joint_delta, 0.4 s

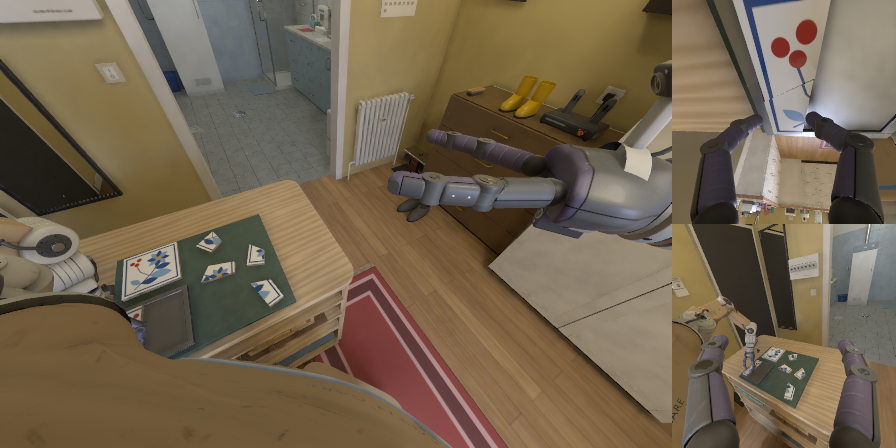R joints 65 33 -34 137 -49 -4 -155, 278 49 534, 11 99 -8, 97 -12 -20, 126, tips 0 -74 146, 0 74 147. L joints 47 99 -106 99 -52 10 -134, -3 566 39, -32 -22 -92, 74 -67 -10, 50, tips 0 34 146, 0 -33 146. Torso joints 601. Base. Camera 70 60 649, 61 23 -75, 38 -92 2

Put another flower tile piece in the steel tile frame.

R499501501500501500499500 L509519531529460493514522t500511500i500489500
